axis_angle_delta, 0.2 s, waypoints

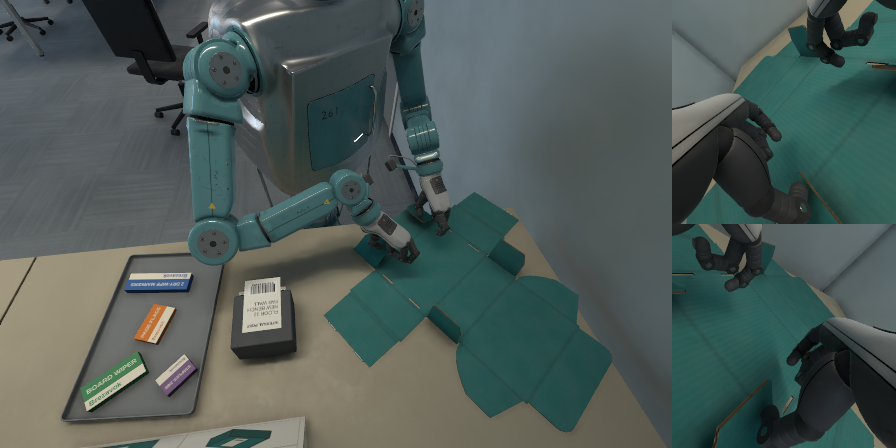R 401 -71 823, 7 6 -100, 96 27 9, 36, tips 15 12 112, 15 82 113, 6 44 74. L 400 71 823, 8 -6 -100, -96 25 -9, 37, tips 15 -11 112, 15 -82 114, 6 -44 74. Base. Camera 622 -446 1464, -47 41 -78, 66 75 0

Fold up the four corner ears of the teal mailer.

right position: -0.2 1.8 -1.5; rotation: 0.27 0.09 0.96 7.8; gripper: 3.6; thumb: 0.1 0.0 0.1; index: 0.0 0.0 0.0; middle: 0.0 0.0 0.1
left position: -0.2 -1.8 -1.5; rotation: -0.30 0.09 -0.95 7.9; gripper: 3.7; thumb: 0.0 0.0 0.0; index: 0.0 0.0 0.0; middle: 0.0 0.0 0.0
base: 0.0 0.0 0.0
